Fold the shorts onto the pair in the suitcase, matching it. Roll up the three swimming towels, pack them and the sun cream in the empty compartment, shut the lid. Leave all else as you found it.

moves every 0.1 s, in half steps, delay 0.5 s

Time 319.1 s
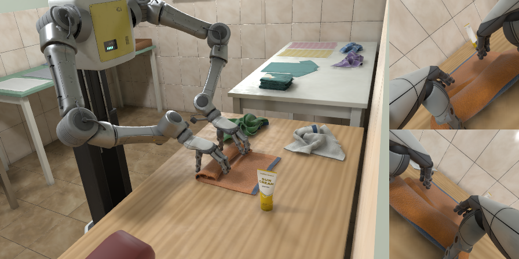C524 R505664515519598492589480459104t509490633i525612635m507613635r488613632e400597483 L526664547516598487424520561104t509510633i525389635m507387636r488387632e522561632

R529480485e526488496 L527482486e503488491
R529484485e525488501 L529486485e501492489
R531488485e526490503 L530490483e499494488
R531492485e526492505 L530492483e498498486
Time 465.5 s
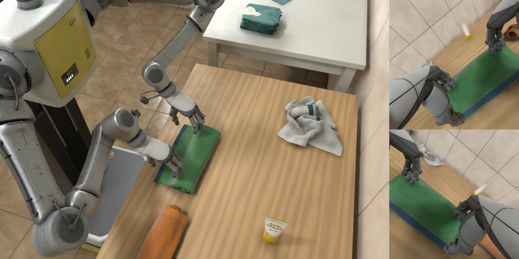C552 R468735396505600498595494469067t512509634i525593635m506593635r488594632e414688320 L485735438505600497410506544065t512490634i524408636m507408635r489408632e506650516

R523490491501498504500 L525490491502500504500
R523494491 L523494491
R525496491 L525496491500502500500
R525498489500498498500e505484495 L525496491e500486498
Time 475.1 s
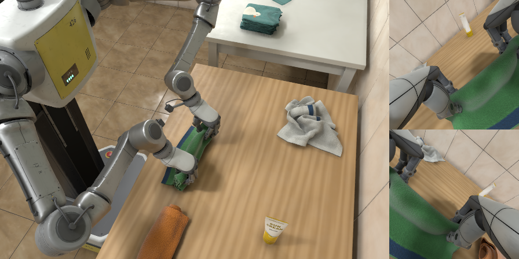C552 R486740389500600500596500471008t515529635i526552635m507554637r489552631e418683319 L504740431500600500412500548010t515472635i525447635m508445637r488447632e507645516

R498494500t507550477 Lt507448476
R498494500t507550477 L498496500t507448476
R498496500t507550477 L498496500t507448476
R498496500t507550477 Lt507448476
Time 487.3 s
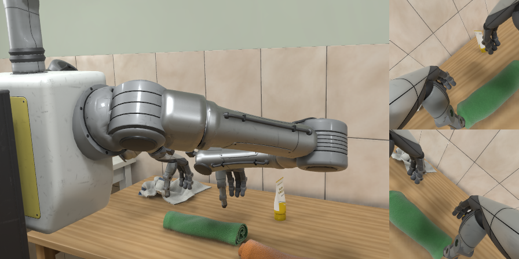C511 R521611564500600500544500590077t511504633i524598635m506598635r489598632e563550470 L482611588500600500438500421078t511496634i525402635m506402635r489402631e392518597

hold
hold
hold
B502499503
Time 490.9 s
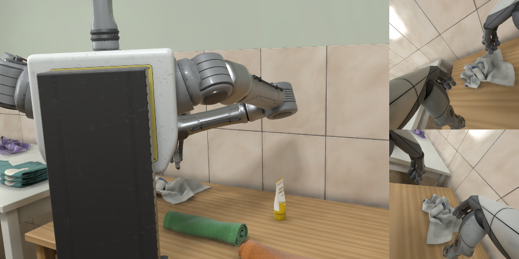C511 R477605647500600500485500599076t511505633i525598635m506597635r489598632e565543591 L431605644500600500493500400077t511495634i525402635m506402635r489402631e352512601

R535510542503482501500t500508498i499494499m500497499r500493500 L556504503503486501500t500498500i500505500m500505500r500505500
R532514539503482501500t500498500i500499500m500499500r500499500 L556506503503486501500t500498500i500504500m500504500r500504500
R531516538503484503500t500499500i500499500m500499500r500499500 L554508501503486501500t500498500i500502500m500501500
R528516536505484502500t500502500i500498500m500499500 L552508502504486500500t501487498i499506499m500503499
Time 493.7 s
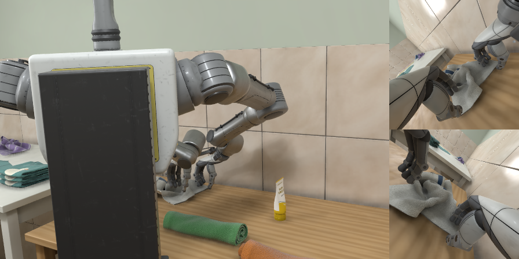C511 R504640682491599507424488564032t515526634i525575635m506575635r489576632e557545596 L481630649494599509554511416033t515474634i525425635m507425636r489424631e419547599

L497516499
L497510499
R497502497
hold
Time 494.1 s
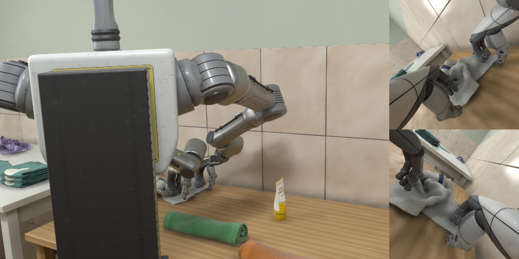C511 R504641682491599507424488564032t515527634i525575635m506575635r489576632e557546596 L481637649493599510555512418033t514474634i525425635m507425635r489424631e421555596

hold
Rt500503500i500498500m500497500r500497500 Lt500497500i500502500m500502500r500503500
Rt501505500i500496500m500495500r500494500 Lt501495500i500504500m500504500r500505500
R499502496503500501500i500496500m500495500 Lr500505500
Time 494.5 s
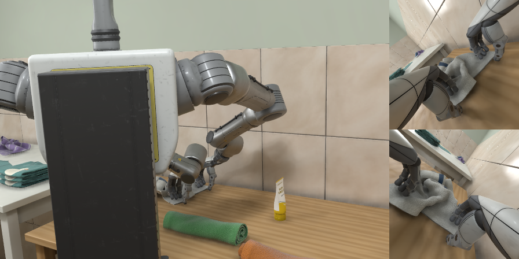C511 R504641682491599507424489564032t515527634i525575635m506575635r489576632e556546596 L481641649493599510555512417033t515474634i525425635m507425635r489424631e422557594

Rt501506500i500495500m500495500r500494500 L497504499503500501500t501495500i500504500m500504500r500505500
Rt501505500i500496500m500495500r500494500 L497504499503500503500t501495500i500504500m500504500r500505500
R495504498503502503500t501505500i500495500m500495500r500494500 Lt501495500i500504500m500504500r500505500
Rt501506500i500495500m500495500r500494500 L496504501503498501500t501495500i500504500m500504500r500505500
R497504497501500504500t501506500i500495500m500495500r500494500 L497504499503498503500t501494500i500504500m500504500r500505500
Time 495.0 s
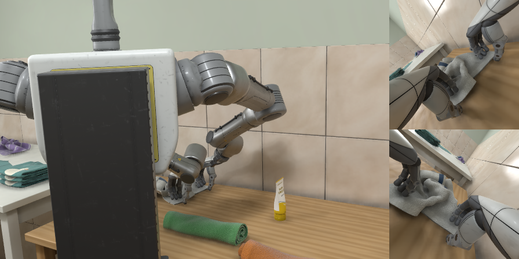C511 R504641682491599507424489564029t515527634i525573635m506572635r489573632e556546596 L482641649494599509555511417031t515473634i525426635m507427635r489427631e422558594

Rt501506500i500495500m500495500r500494500 L497504499503500503500t501494500i500504500m500504500r500505500
R499504496503500503500t501506500i500495500m500494500r500494500 L496506500505500502500t501494499i500504500m500504500r500505500
R497504497504500505500t501507500i500495500m500494500r500494500 L496506500505500502500t501494499i500504500m500504500r500505500e508520486
R497504497503500503500t501507500i500495500m500494500r499494500 L496506500503500503500t501494500i500505500m500504500r500505500e507524485
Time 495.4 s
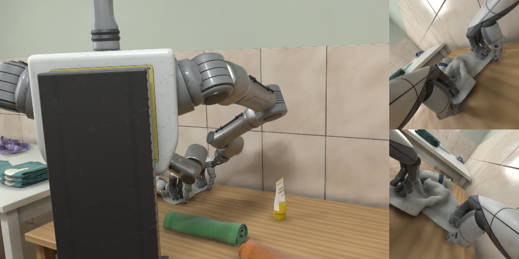C511 R505641682490599509424487564019t515531635i525568635m506566636r489566632e557546596 L482641649493599511555513417022t515470635i525431635m507432635r489433631e423558594

R497504497503500501500t501507499i500495500m500493499r500495499 L496504500i500505500m500505500r500506500
Rt502509499i500494500m500493499 Lt501496500i500505500m500505500r500506500
Ri500494499m500496498 Lt501494500i500506500m500505500
Rt502514496i498495498m500493496 Li500507499m500506499
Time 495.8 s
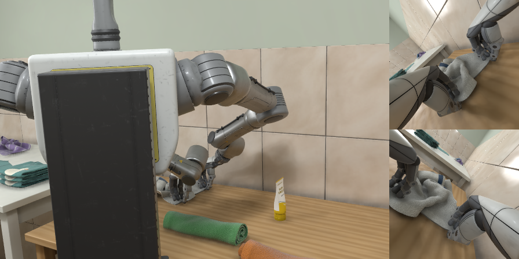C511 R505641682488599510424485564008t516537635i525561635m506560636r489558632e558547595 L482641649492599513555515418012t516465635i525436635m507437635r489439632e423558593

R496506495t504531487i496487494m499488493 Lt501496499i499508498m500507499
Rt506544477i494480490m499483491 Lt501489497i498507498m499505498
Rt506544474i494477488m499483491 Lt503474489i496514494m499507496
Rt506540476 Lt505461480i495520490m499510494
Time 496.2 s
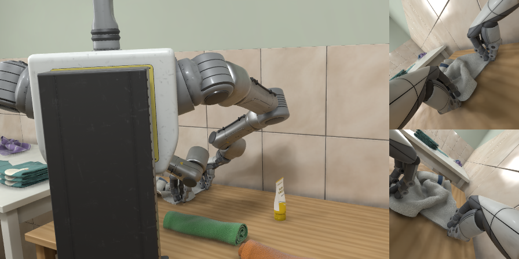C511 R505641682487598511425483563000t517540636i525555636m506557638r489552631e558548594 L482641649491599514555517418004t517461635i525440636m507441636r489446632e423560592

Rt505537477m500495498 Lt506460476i494524487m499511493
Rt505536477 Lt505462477m499508495
Rt505537477 Lt505464478
Rt505537477 Lt505464479
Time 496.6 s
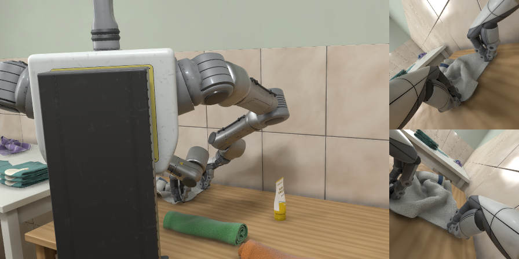C511 R504641682487598512425483563000t518548634i525555636m505550633r489551631e558548594 L482641649491599514555517418000t517457635i525446635m507446636r489448632e423561592

Rt505537477 Lt504466479
Rt505537477 Lt504466479i492526487m501502499
Rt505537477 Lt504467479
R497500497t505537477 L497498499t504467479
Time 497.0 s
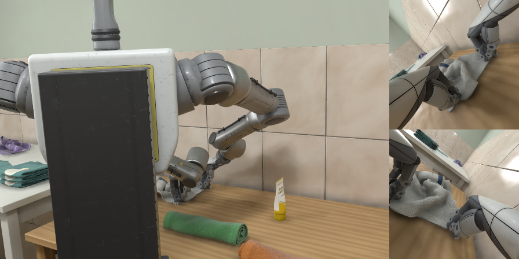C511 R505641682487598512425482563000t519551633i526556636m506542630r489551631e559548594 L482641649490599514555517418000t519450633i526444636m507451632r489448632e423561592

R496490495t505537477 L497490499t504466479
R496482495t505537477 L497480499t504466479i492527486
R497476497t505536477 L497474499t504466479
R499474496t505536477i492473486 L499476496t504466479
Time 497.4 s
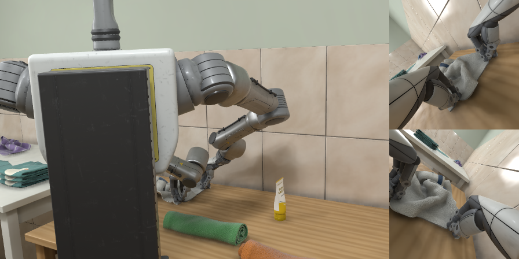C511 R505641682487598512425482563000t519551633i526556636m506542630r489551631e559548594 L482641649490598514555517418000t519448632i527444636m505456630r489449631e423561592

Rt505536477 Lt504466479i492528486
Rt505536477 Lt504466479
Rt505536477 L497498499t500496499i497508497m500492505r500496500
Rt505536477 Lt499498500i497508497
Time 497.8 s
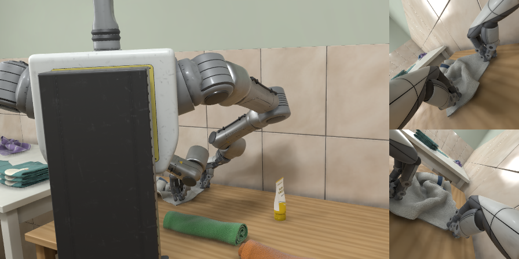C511 R504640682487598511425483563000t519552633i526557636m506542630r489551631e559547594 L482640649490599514555517418000t519448632i527443637m506456630r489449632e422560593

Rt499494502i498498499m501512505r500504500 Lt499500500i498507497
Lt500501500i499506498m500493504
R494494496 Lt500501499
R493494494t499497500i499496499m500509504 L497498497t500500499m500494503
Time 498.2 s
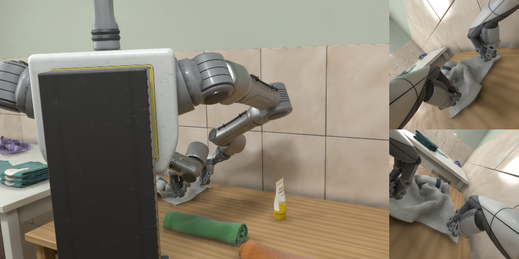C511 R505637682487598511425483563000t519552633i526557636m506542630r489551631e560544594 L482637649490599514555517418000t519447632i527443637m506455630r489449632e422558594

Rt500500499i499495498m500507503 Lt500503500i499504499m500493503
R497496497 Lt500501500m500494503
Lt500501500
Rm500506503
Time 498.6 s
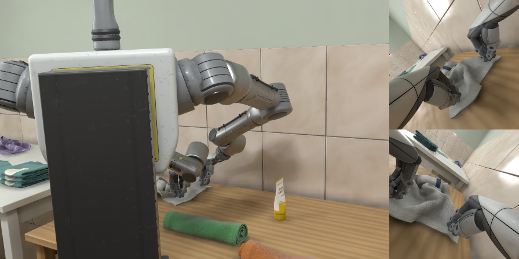C511 R505637682487598511425483563000t518550634i526558637m506546631r489554631e560544594 L482637649490599514555517418000t519450633i527442637m506453632r489445632e422558594

R495496498t500498500i499498499m500508503r499502501 Lt499503500i499501499m500493502r500498500
R493496498499500498500t498489501i501506500m500515504r499509501 L496498500t498512501i501491501m500485503r500491500
R490496502497498497500t497480501i502516502m500519504r500515500 L492498501497498499500t497521501i500485500m500481503r500483501
R489496504496498495500t497479500i500518500m500519501 L491498503496496495500t497521501i500484500m500481501r500487500
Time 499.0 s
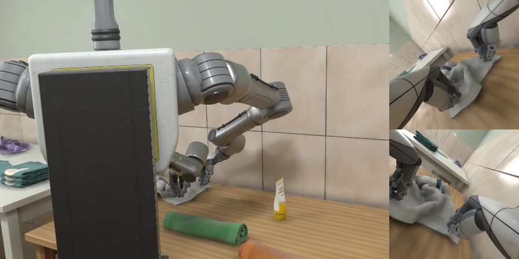C511 R504637682487598511425483563000t518549633i526558636m506548632r489555631e560543594 L481637649490599514555517418000t518451632i527442637m506451633r489445632e421558594

R487498505496500495500t498486500i499512499m500513500r500510500 L489498506494496496500t498513500i499489499m500487500r500490499
R485498506495500493500t499494500r500507500 L489498506492496495500t499505500i499495499r500494499
R483498506495498491500 L489498506493496494500r500496500
R485496506495498491500 L491498503493496494500m501500500
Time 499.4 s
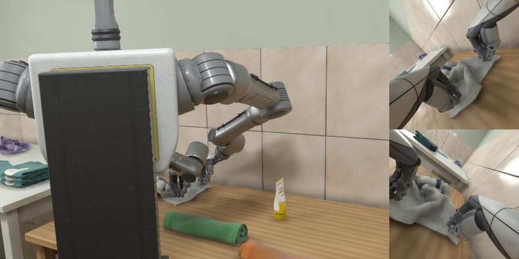C511 R504637682487599511424483563000t518546633i526558636m506555634r488558632e560543595 L481637649490599514555517418000t518454633i527441636m506445634r489442631e421558594

R489496504495498491500i499499500 L490500502492496495500i499500500
R492498501495498491500t500501500m501500500 L493500503492496495500t500499501
R494502500495498493500 L494500502493498494500
R495504498496498495500 L497504499496498495500
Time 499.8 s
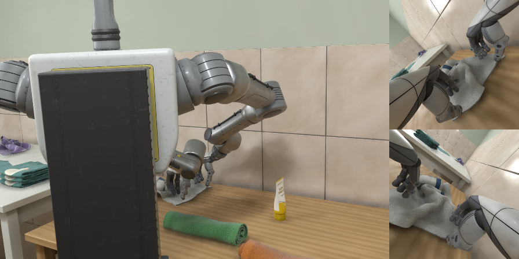C511 R501637684491599507423488563033t515526634i526575636m506574636r489573631e556543597 L480637650493599509558511419033t515474633i526425636m506425635r489427631e419558595

R497508497 L497508499
R499512496 L499512496
R499512496 L499512496500500500500
R496510495 L497510499
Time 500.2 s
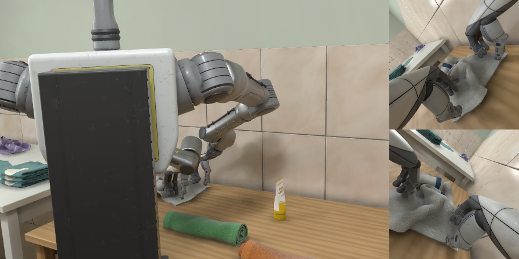C511 R500637685496600503422495562033t514526634i525575636m506575636r489575631e551541601 L478637651497600504560505420033t515474634i525425636m506425635r489425631e417558595

L497506499
R499506496
L497502499
hold
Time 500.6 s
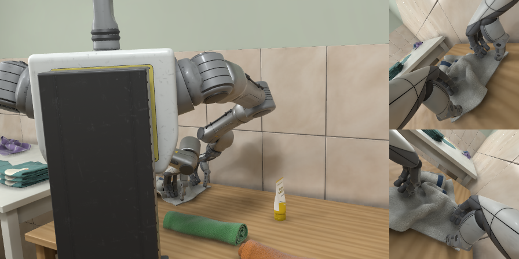C511 R499640686499600501421499562032t515526634i525575636m507575636r489575631e548543601 L478640652499600501561501421032t515473634i525425636m507425635r489425631e417559595

hold
Rt500503500i500497500m500497500r500497500 Lt501496500i500505500m500504500r500504500
Rt501504500i500495500m500496500r500495500 Lt501494500i500506500m500505500r500505500
Li500506500m500505500r500505500
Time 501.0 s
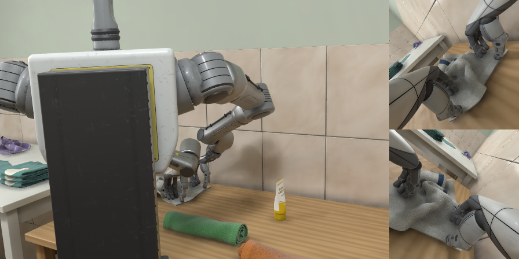C511 R499641686499600501421498561032t515526634i525574635m507574635r489575631e548545601 L478641652499600501561501421032t515474634i525425636m507425635r489425631e418560594

R500502496t501504500i500495500m500496501r500495500 Lt501495500i500507500m500505500r500505500
Ri500495500r500495500 Lt501495500i500506500m500505500r500505500
Rt501503500i500495500m500496500r500495500 Lt501495500i500507500m500505500r500505500
Rt501503500i500495500m500495500r500495500 Lt501495500i500507500m500505500r500505500
Rt501504500i500495500m500495500r500495500 Lt501494500i500507499m500505500r500505500
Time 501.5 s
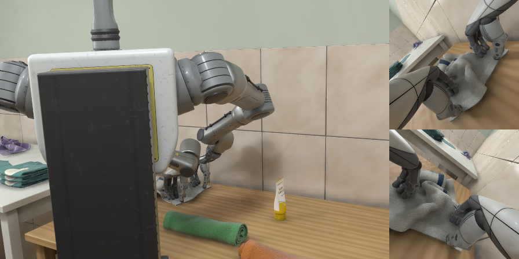C511 R499641686498600501421498562027t515528634i525571635m507572635r489573631e548545601 L478641652499600501561501421027t515471635i525429636m507428635r489428631e418560594

Ri500494500r500495500 Lt501494500i500508499m500505500r500505500
Rt501504500i500494499m500496500r500495500 Lt501494500i500507499m500505500r500505500
Rt501504501i500494500m500496501r500495500 Lt501494500m500505500r500505500
Ri500495500m500496501r500495500 Lt501492499i499506498m500506499r500506500
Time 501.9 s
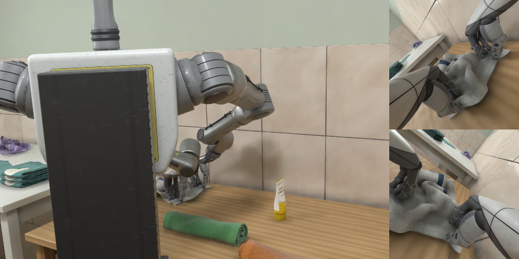C511 R499641686499600501421498561019t516532634i525566636m507569635r489567631e548545601 L478641652499600501561501421015t516466635i525436636m507434635r489434631e418560594

Rt501505500i500495500m500496500r500495500 Lt501497498i499503499m500506499r500506500
Rt501507500i500495499m500495500r500495500 Lt501497498m500506499r500505500
Rt501507500m500495500r500495500 Lt501494498m500502499
Rt501508499m499500500r500497500 Lt503477493i497510496m499504497
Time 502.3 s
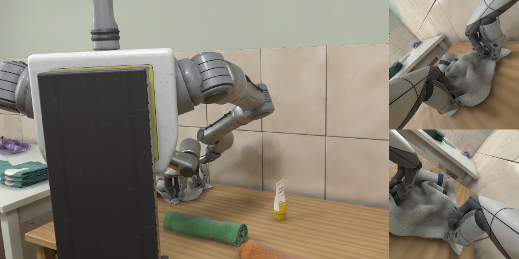C511 R499641686499600501421498561009t516536634i525559636m507564635r489560631e548545601 L478641652499600501561501421004t516461635i526443636m507440636r489440632e418560594

Rt502512497i499495498m499497499 Lt505462484i495518491m499509495
Rt503528488i496486494m499492496 Lt507452475i494525487m499513493
Rt506541478i493478489m499487494 Lt507454474
Rt506543475i492477488m500486493 Lt507455475i492523488
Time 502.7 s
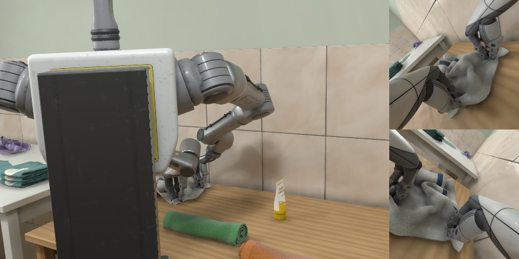C511 R499641686499600501421498561001t517539635i525555636m507560635r489554632e548545601 L478641652499600501561501421002t516462635i526444636m507444636r489447632e418560594

Rt505539477 Lt507455474i493525487
Rt505537477m500494497 Lt506455475
Rt505537478 Lt506455475
Rt505537478 Lt507455475
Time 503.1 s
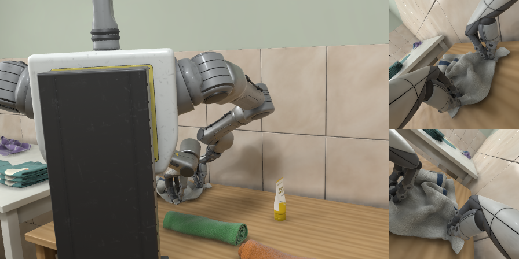C511 R499641686499600501421498561000t517543636i525552635m506559636r489552632e548545601 L478641652499600501561501421000t517459635i527445636m507443636r489448632e418560594

Rt505537477 Lt507454475
Rt505537477 Lt507454475
Rt505537477 Lt507455475
Rt505537477 Lt507454474i493526487
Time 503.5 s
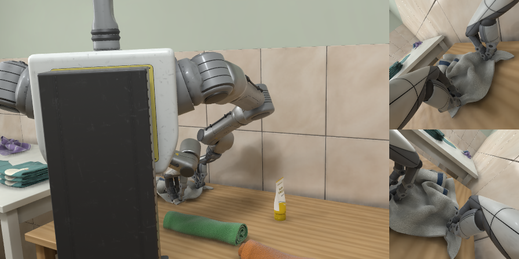C511 R499641685499600501421499562000t519550633i527554636m507548630r489551632e548545601 L478641652499600501561501421000t517458635i526444636m510443636r489448632e418560594

R497498497t505537477 Lt507454474m496515492
Rt505537477 Lt507454474
Rt505537477 L497502497t507454474
Rt505537477 Lt507454474
Rt505537477 Lt507454474
Rt505537477 Lt507454474
Rt505537477 Lt507454474
Rt505537477 Lt507454474
Rt505537477 Lt507454474
R499496496t504532481i492478489m499500499r500502500 Lt507454474
R499492496t500509494i496494496m500511503r500513501 Lt507454474
R497488497t496482501i498515500m501525505r500523501 Lt507454474
R497482497t496474502i499517499m501528505r500524500 Lt507454474
R497480497t496474502i500520500 Lt507454474
R499480496i500513500m500510500r500507499 Lt507454474
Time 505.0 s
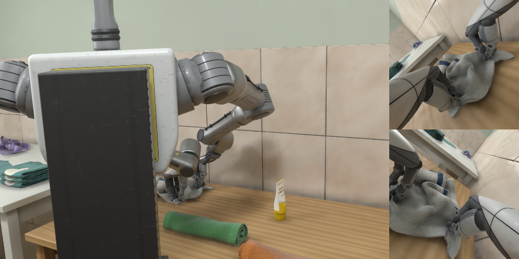C511 R499641685499600501421499562000t519551633i527554636m506548631r489551632e548545601 L478641652499600501561501421000t517458635i526444636m510443636r489448632e418560594

R499484496 Lt507454474
R499486496 Lt507454474
R497490499e491494505 Lt507454474
R497494499e489498506 Lt507454474
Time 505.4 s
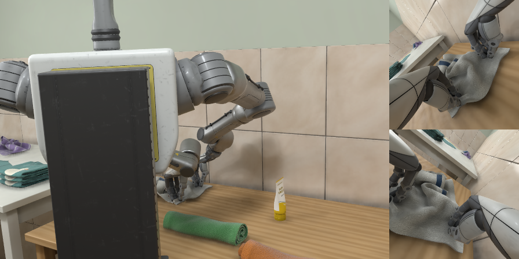C511 R499639685499600501421499562013t517538634i525565635m507569635r489572632e549543601 L478641652499600501561501421000t517458635i526444636m510443636r489448632e418560594

Re493506503 Lt507454474
Lt507454474
Lt507454474
Lt507454474
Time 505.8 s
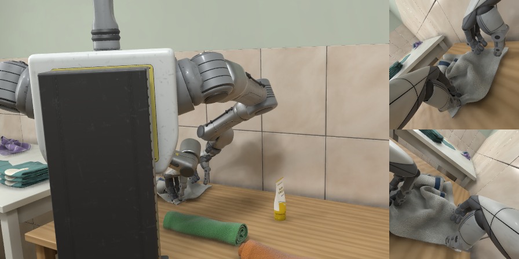C511 R499636685499600501421499562039t514523634i525578635m507579635r489579631e550541601 L478641652499600501561501421000t517458635i526444636m510443636r489448632e418560594

Lt507454474
Lt507454474
Lt507454474
Lt507454474
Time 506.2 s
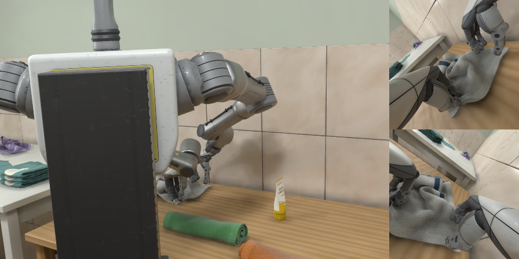C511 R499636685499600501421499562039t514523634i525578635m507579635r489579631e550540602 L478641652499600501561501421000t517458635i526444636m510443636r489448632e418560594

Lt507454474
Lt507454474
Lt507454474
R499498496 Lt507454474
Lt507454474
Lt507454474
Lt507454474
Lt507454474
Lt507454474
R497498499 Lt507454474
R494502500500498500500 Lt507454474
R493506503 Lt507454474
R493508503500496500500 Lt507454474
R494510502 Lt507454474
R494512502502498499500 Lt507454474
R497512499 Lt507454474
R497512497 Lt507454474
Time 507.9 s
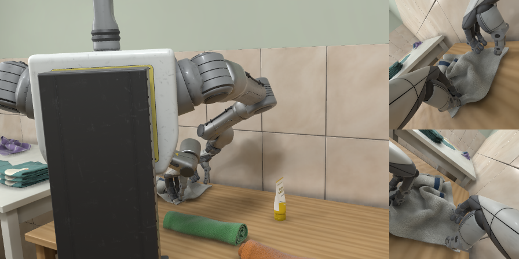C511 R499636686499600501421499561039t514523634i525578635m507579635r489579631e549541602 L478641652499600501561501421000t517458635i526444636m510443636r489448632e418560594

R497510497i499501500 Lt507454474
R499510496m499500501 Lt507454474
Lt507454474
R500510496i500503501 Lt507454474
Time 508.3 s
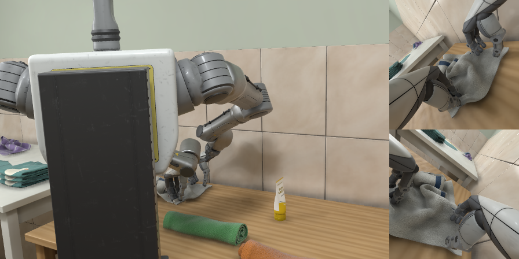C511 R498639687499600501419499559039t514523634i525578635m507579635r489579631e546545602 L478641652499600501561501421000t517458635i526444636m510443636r489448632e418560594

Rm500502501 Lt507454474
R500510496497500497500 Lt507454474
Ri500504501m500502502 Lt507454474
Rm500502502 Lt507454474
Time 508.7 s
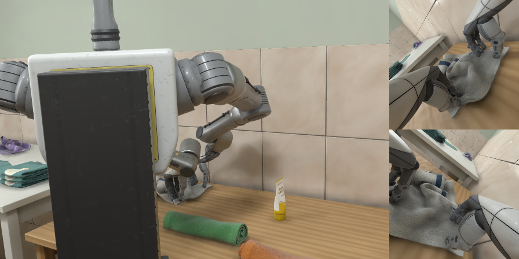C511 R498640687498600502419498559038t514523634i525577635m507578634r489579631e545546602 L478641652499600501561501421000t517458635i526444636m510443636r489448632e418560594

Rt500501500i500501501m500500501r500498500 Lt507454474
Rt501505500i500496500m500496500r500495500 Lt507454474
Rm500495500r500495500 Lt507454474
R500510496i500495500r500495500 Lt507454474
Rt501503500i500496500m500496500r500495500 Lt507454474
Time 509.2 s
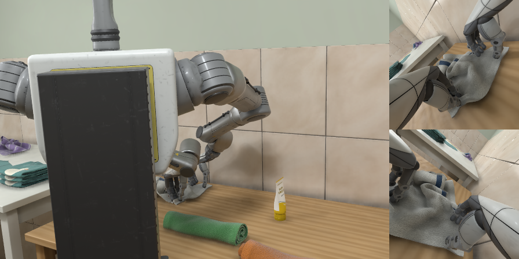C511 R498640687498600501419498559038t514523634i525577635m506578635r489579631e545547602 L478641652499600501561501421000t517458635i526444636m510443636r489448632e418560594

Rt500503500i500496500m500496500r500495500 Lt507454474
Rt501503500i500495500m500496500r500495500 Lt507454474
Rt501503500m500496500r500495500 Lt507454474
Rt501503500i500495500m500496500r500495500 Lt507454474
Rt501503501i500495500m500496501r500495500 Lt507454474
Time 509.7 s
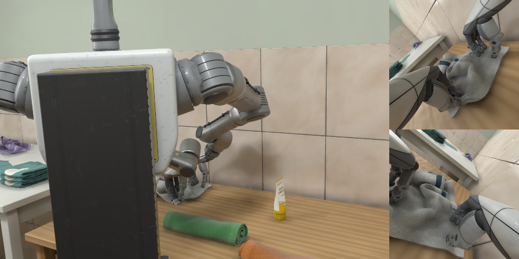C511 R497640687498600501419498559030t515528634i525574635m506574635r489573631e545547602 L478641652499600501561501421000t517458635i526444636m510443636r489448632e418560594

Rt501503501i500495500m500496501r500495500 Lt507454474
Rt501504500i500499500m500496500r500495500 Lt507454474
Rt501506500m500495500r500495500 Lt507454474
Rt501506500m500495500r500494500 Lt507454474
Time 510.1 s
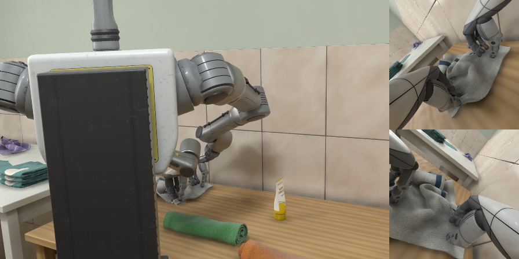C511 R497640687498600501419498559023t515531634i525571636m506570635r489566631e545547602 L478641652499600501561501421000t517458635i526444636m510443636r489448632e418560594

Rt501505500m500495500r500494500 Lt507454474
Rt501505500m500499500r500494500 Lt507454474
Rt501505500m500501500 Lt507454474
Rt501505500 Lt507454474
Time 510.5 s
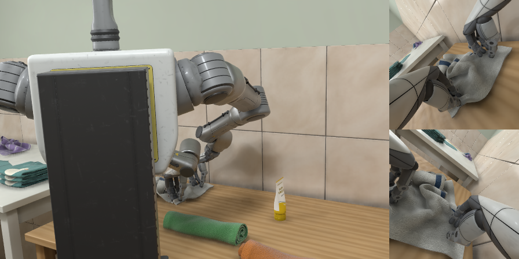C511 R497640687498600501419498559016t516534635i525568636m506567635r489561632e545547602 L478641652499600501561501421000t517458635i526444636m510443636r489448632e418560594

Rt501505500 Lt507454474
Rt501505500 Lt507454474
Rt501508498i499495499m500498500r500509500 Lt507454474
Rt503523489i498486495m500493497r500508500 Lt507454474
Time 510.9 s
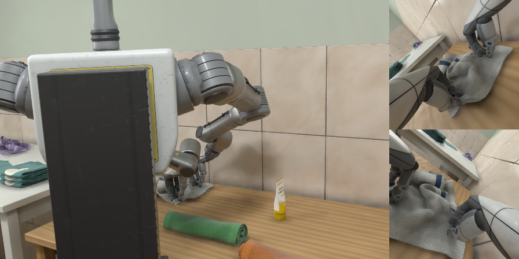C511 R497640687498600501419498559007t517542635i525568635m506563635r489553632e545547602 L478641652499600501561501421000t517458635i526444636m510443636r489448632e418560594

Rt505535479i497477491m500488495r500506500 Lt507454474
Rt504533478i497478491m499489495 Lt507454474
Rt504530480 Lt507454474
Rt503529481m500496498 Lt507454474
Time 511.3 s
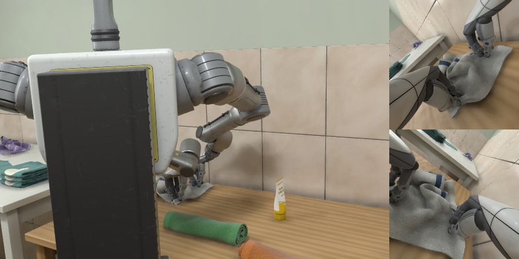C511 R498640687498600501419498559002t518548635i525568635m506563635r489552632e545547602 L478641652499600501561501421000t517458635i526444636m510443636r489448632e418560594

Rt503528481 Lt507454474
Rt498491504i503499500m501506505r500496500 Lt507454474
R501508497t498492504i503497500m500504505r500494500 Lt507454474
Lt507454474
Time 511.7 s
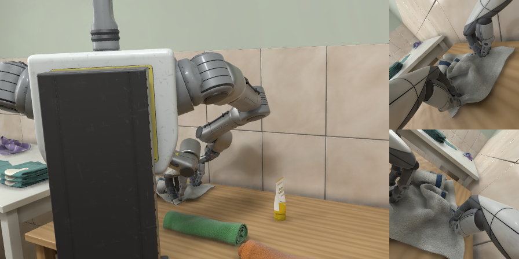C511 R497640687498600501419498559000t520558630i523566635m506553631r489559632e545547602 L478641652499600501561501421000t517458635i526444636m510443636r489448632e418560594

Ri501497500m500499502r500495499 Lt507454474
Ri500496500m501499502 Lt507454474
Rm501499502 Lt507454474
Ri500495500r500499500 Lt507454474
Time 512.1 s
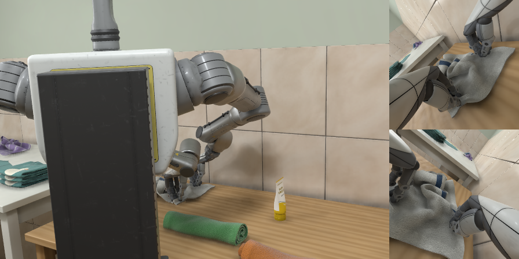C511 R498640687499600501419498559000t520557631i522567635m506552631r489559632e545547602 L478641652499600501561501421000t517458635i526444636m510443636r489448632e418560594

Rt500501499i500497499m500501500r500501500 Lt507454474
Rt502518492i498488495m499496497 Lt507454474
Rt504533482i497480491m499491495 Lt507454474
Rt505538477i497477489m499489494 Lt507454474
